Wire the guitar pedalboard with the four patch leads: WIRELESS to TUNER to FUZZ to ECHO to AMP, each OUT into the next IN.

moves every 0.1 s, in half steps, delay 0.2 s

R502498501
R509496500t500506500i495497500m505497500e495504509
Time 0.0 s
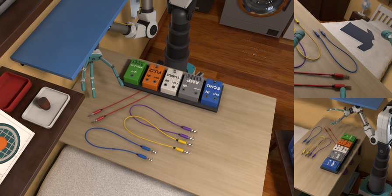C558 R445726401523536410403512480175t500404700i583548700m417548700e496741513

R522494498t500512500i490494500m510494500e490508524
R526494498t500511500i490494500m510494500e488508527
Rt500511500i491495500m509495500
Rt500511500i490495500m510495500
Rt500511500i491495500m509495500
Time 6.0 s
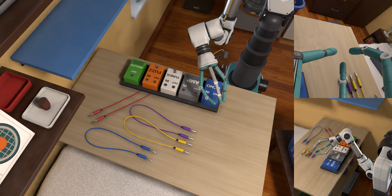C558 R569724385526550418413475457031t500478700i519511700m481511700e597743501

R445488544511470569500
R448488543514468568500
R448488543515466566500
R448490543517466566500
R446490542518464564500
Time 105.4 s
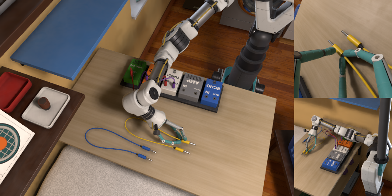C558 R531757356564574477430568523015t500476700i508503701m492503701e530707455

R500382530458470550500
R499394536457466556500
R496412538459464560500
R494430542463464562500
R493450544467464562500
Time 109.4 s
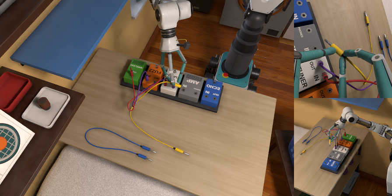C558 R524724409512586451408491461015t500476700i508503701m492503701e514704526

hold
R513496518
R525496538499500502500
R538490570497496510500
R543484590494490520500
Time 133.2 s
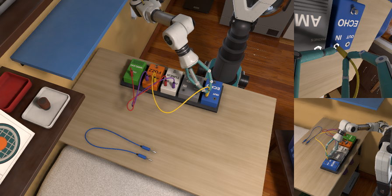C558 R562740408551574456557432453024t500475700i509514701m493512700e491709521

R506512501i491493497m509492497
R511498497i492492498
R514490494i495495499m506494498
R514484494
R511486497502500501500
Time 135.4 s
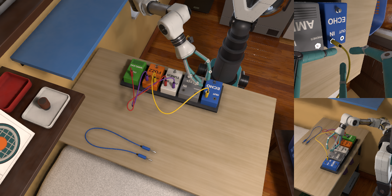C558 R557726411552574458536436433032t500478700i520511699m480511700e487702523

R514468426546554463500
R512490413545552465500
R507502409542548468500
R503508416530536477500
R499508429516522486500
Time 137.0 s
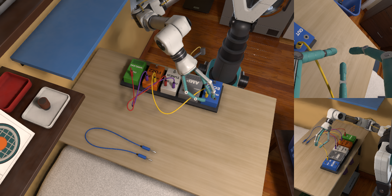C558 R557717385558571461471473408031t500478700i520511699m481511700e492704494

B547474499
B542477498
B532484499
B518492500
R513494500501500503500
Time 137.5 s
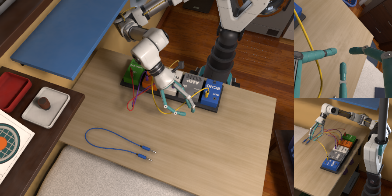C558 R535718369558571461471473408031t500478700i520511699m481511700e472704479

hold
hold
hold
hold
hold
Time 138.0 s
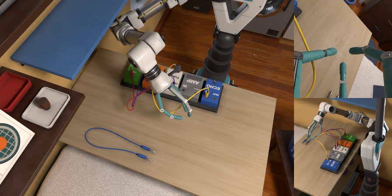C558 R533717365558572461471473408031t500478700i520511699m481511700e469704473

hold
hold
hold
R503500499
R496514491501502498500
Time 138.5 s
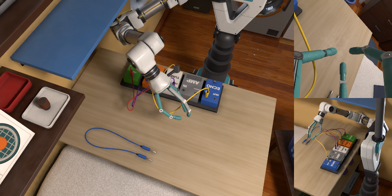C558 R532718365558572461471473408031t500478700i520511699m481511700e469704474

R488530480505506496500
R477546470517518489500
R468556465529532479500
R460560463540544471500
R456560468546550468500
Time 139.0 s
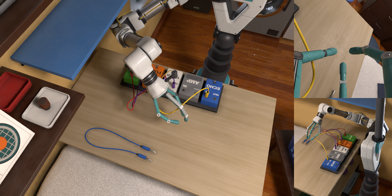C558 R529723362558571461465479409031t500478700i520511699m481511700e470705473

R450556471550554465500
R446554474552554466500
R442550477552554466500
R438548481551554468500
R435546486552554469500
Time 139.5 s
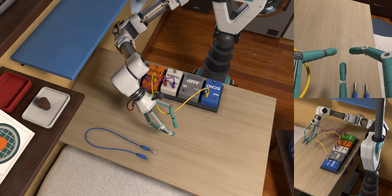C558 R519735355562570464435521427031t500478700i520511699m481511700e472708471

R430544491553552467500
R427540493553552467500
R423538496555552468500
R419536500554550470500
R415532503553550472500
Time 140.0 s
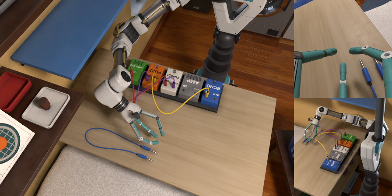C558 R505745352566567466425559471031t500478700i520511699m481511700e473708468

R410530507552546473500
R409528511549542476500
R417522513533530484500
R433516512
R460508511
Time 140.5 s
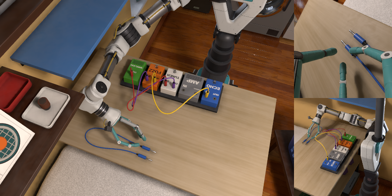C558 R486752353569566469437575520031t500478700i520511699m481511700e475704462

R481500506502502501500
hold
hold
hold
hold
hold
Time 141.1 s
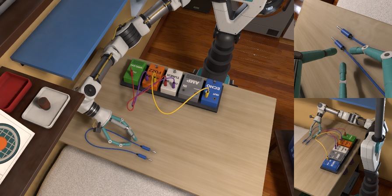C558 R479754355569565469440576527031t500478700i520511699m481511700e476701458

R504496505
hold
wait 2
Rt500497500i496498501m505497501
hold
Ri495498501m506497500
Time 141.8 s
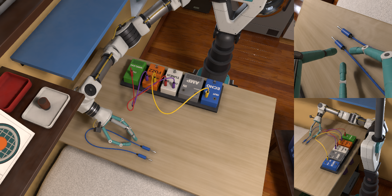C558 R479754355569566469440575527031t500478700i519511699m481511700e476701458

Ri494497500m506496499
Ri494497499
hold
hold
hold
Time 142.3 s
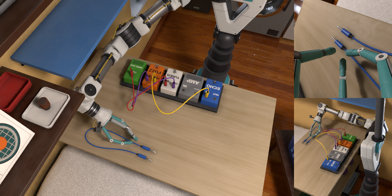C558 R479754355569566469440575527019t500475700i511506700m490506700e476701458

hold
R514500498
R526504493
R541514486500498500500
R549520480e516508479
R546524481e517508477
R536524487500498500500e515506481
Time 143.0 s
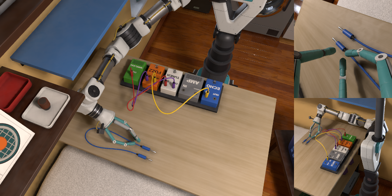C558 R483756353569566469440575527019t500475700i510506699m490505700e476703458

R522522493
R515520497
R513516498
R513510498
hold
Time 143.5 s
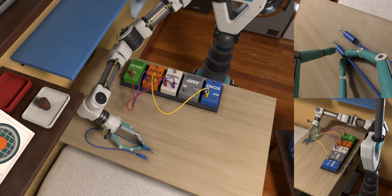C558 R488761351569565470440576526019t500475700i510506699m490505700e479705456

hold
Rm501501500
R504498502
Rm502501500
hold
Ri496498501m506498500
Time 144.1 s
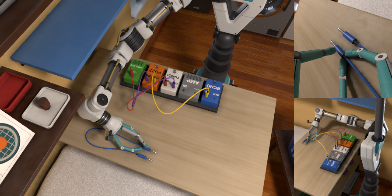C558 R489762350569565470440576526019t500475700i510506699m490506700e479705455

Rm505498500
Ri496498501m505498500
Ri493498499m507497499
Ri490498497m509497497
Ri489499497
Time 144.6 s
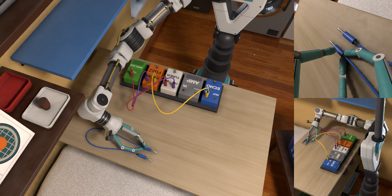C558 R489762350569565470440576526016t500475700i509504701m492504701e479705455

Ri489500497m508500497
hold
hold
hold
R513482500
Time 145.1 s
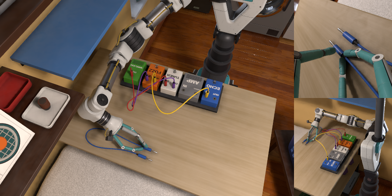C558 R489762350569565470440576526015t500475700i508504701m492504701e479705455

R527462496
R545434492499500502500
R559414490495498504500
R571398494487494511500
R577390500479490518500
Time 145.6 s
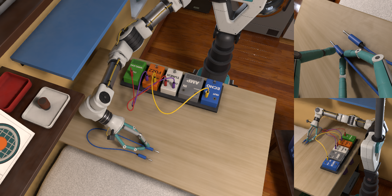C558 R492758349569566470440575526016t500475700i508505701m491504701e478705457

R583386505474486525500
R585388511472486528500e473480533
R585392515473484526500
R580400519476486524500
R568416520483490516500
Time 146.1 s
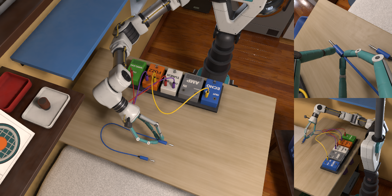C558 R507737348562570465429569512016t500475700i508505701m491504701e473703464

R554436517490494511500
R532460512
R517478507
hold
hold
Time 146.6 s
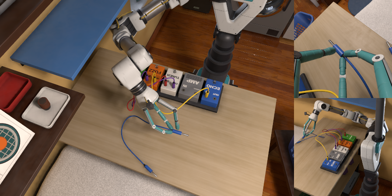C558 R519721351555573460420560500016t500475700i507505701m491504701e471699466

hold
hold
hold
R502498501
R502500501
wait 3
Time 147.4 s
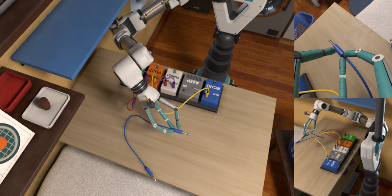C558 R520720351556573461420560499016t500475700i507505701m491504701e471699466

B499500500
B494502500
B483506500
R505494503 B470510500
B458514501
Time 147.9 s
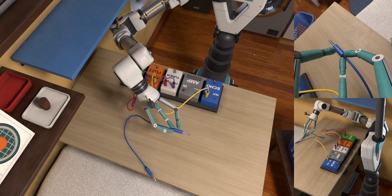C558 R520721353556573461420561499016t500475700i507505701m491504701e471699467

B449517501
B443520501
B440521501
B438520500
B440519500
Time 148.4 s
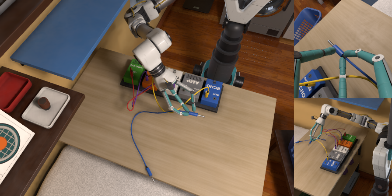C558 R539720372556573461420560499016t500475700i507505701m491504701e487699484

B445518501
B453516501
B463513500
B475509500
B488504500
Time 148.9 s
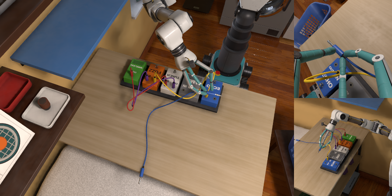C558 R559720395556573461420560499016t500475700i508505701m491504701e507699508

hold
hold
hold
hold
hold
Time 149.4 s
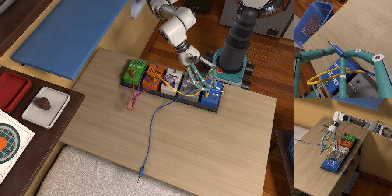C558 R561721399556573461420560499016t500475700i508505701m491504701e512699513

hold
hold
hold
hold
hold
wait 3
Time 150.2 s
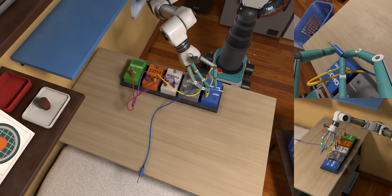C558 R561720399556573461420560499016t500475700i508505701m491504701e512699513

hold
hold
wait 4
R495482509495498504500
R487468516492494511500
R480456521481488524500
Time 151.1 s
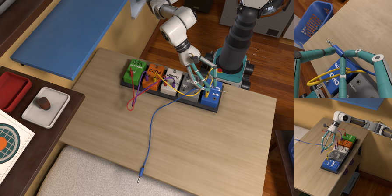C558 R561720399556573461420560499016t500475700i508505701m491504701e512699513

R480454526472480537500
R476458528465474549500
R475460530464470556500
R473466531466466561500
R473472529469466563500
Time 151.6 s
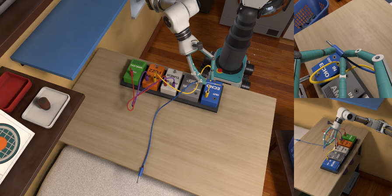C558 R556713403544577454410539480016t500475700i508505701m491504701e508696517

R473482529471466564500
R473488529475466564500
R473498529479464566500
R475506530483464568500
R478518529484466569500
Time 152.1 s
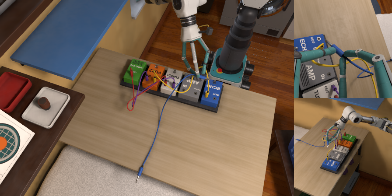C558 R548709408520581445412491454016t500475700i507505701m491504701e505692524

R481526528489466569500
R486536527491466570500
R490546524495466570500
R494558524499468567500e499512520
R498566521501472562500e501518516
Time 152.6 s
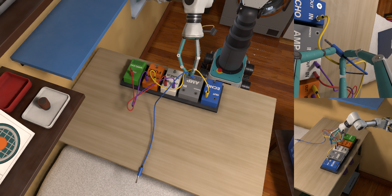C558 R541714413495579439441448438016t500475700i507505701m491504701e503691530

R502566517503480547500e502520514
R504558514500488530500
R504538509
R503520506
hold
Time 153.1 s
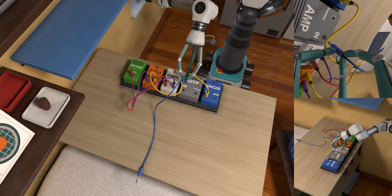C558 R540727417478575437473433430016t500476700i507505701m491504701e503695532

hold
hold
hold
R500482496
R497466489499500502500
R494444481494500503500
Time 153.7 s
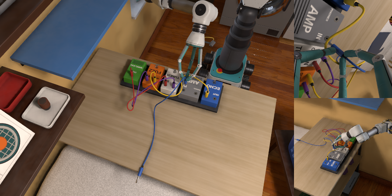C558 R540729417477574437474433430016t500476700i507505701m491504701e503696533

R493428478486500506500
R494414477480500508500
R493406478476500508500
R495402479475500509500e496480500
R494400481475500509500e495480502
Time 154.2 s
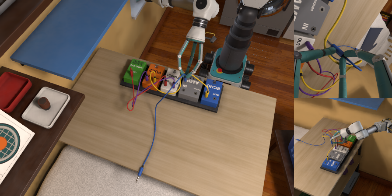C558 R538716413475568432476427436016t500476700i507505701m491504701e503694531

R495402484477500509500e495476497
R496406486480500508500
R499422488486500506500
R500438491
R502460496
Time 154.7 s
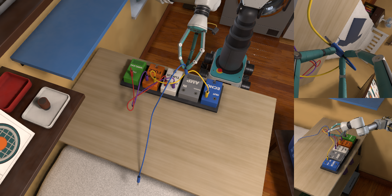C558 R536696408471555422481417448016t500475700i507505701m491504701e502690529

hold
hold
hold
hold
hold
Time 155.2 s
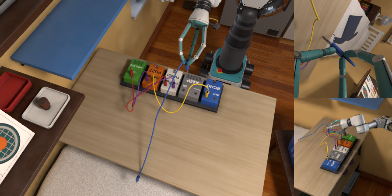C558 R535689407471553420482415450016t500475700i507505701m491504701e503687527

hold
hold
hold
hold
hold
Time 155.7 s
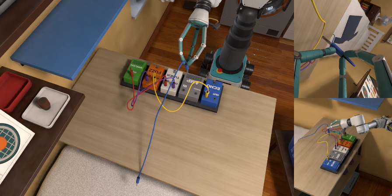C558 R536689407471553420482415450016t500475700i507505701m491504701e503687527

hold
hold
hold
hold
hold
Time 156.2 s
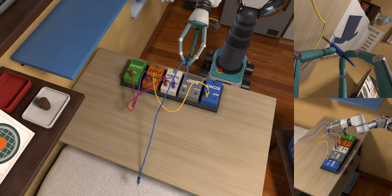C558 R535689407471553420482415450016t500475700i507505701m491504701e503687527

hold
hold
hold
hold
hold
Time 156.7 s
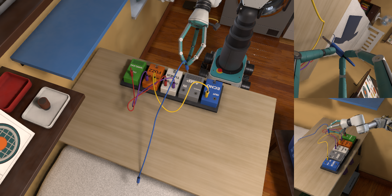C558 R535689407471553420482415450016t500475700i507505701m491504701e503687527

hold
hold
hold
hold
hold
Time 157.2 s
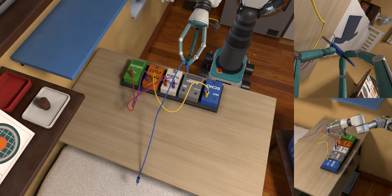C558 R535689407471553420482415450016t500475700i507505701m491504701e503687527

hold
hold
hold
hold
hold
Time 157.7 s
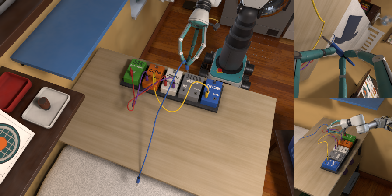C558 R535689407471553420482415450016t500475700i507505701m491504701e503687527

R515494501
R530490502
R553484503500498500500
R569478502500496500500
R580476503500494500500
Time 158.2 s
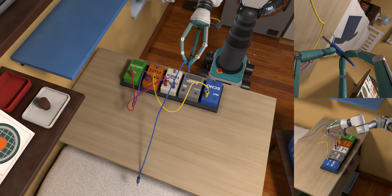C558 R538689407471553420482415450016t500475700i507505701m491504701e503688526

R586474504502492501500e518488448
R590474504502492501500e518486448
R590474504502492501500
R591478503500492500500
R591478503500490500500
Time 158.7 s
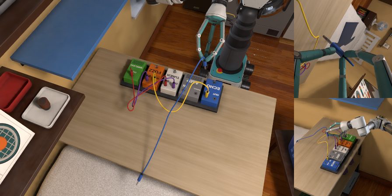C558 R554684408474553419484415449016t500475700i507505701m491504701e507686515

R589478502500490500500
R589478502502492501500
R591478503503492499500
R592480501503492499500e540482442
R592480501500492500500e540480444
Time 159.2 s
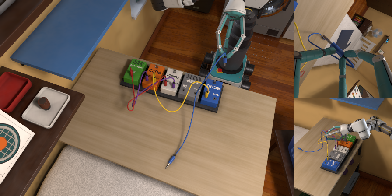C558 R573680408480554418487416448016t500475700i507505701m491504701e514684501

R589480502500492500500
R588480501500492500500e542474450
R583482501e533452459
R572486500500496500500e522438471
R556488500e513436484
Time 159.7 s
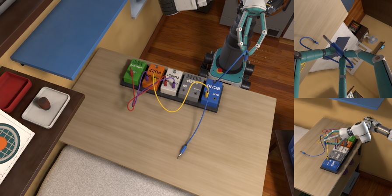C558 R591677407484555418490416446016t500475700i507505701m491503701e524680488

R536492501e503456495
hold
hold
hold
hold
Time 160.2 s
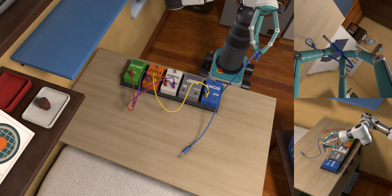C558 R600675407485554417490416446016t500475700i507505701m491503701e528669483

hold
hold
hold
hold
R494514499
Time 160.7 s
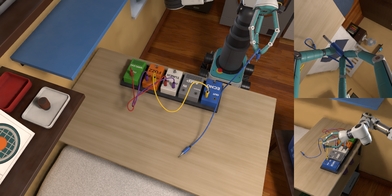C558 R600675407485555417490416446016t500475700i507505701m491503701e528668483

R481532497500502500500
R465558493503506499500
R454576489505512498500
R448592486508520497500e479552527
R445600485508526497500e486552522
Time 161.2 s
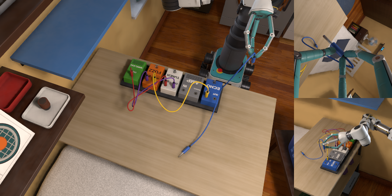C558 R596681406484555418489417446016t500475700i507505701m491503701e526672485

R447606486508530497500e493552517
R448610484509532496500e498554512
R449610485509532496500e504554509
R454610485511534497500e509554505
R460608486510534498500e517552498
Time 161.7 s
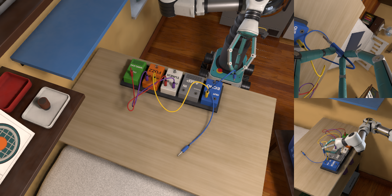C558 R583703403471561426476421444016t500475700i507505701m491504701e524683489

R464604488507532499500e517550498
R473590491504524500500e509542505
R480568494
R489542499
hold
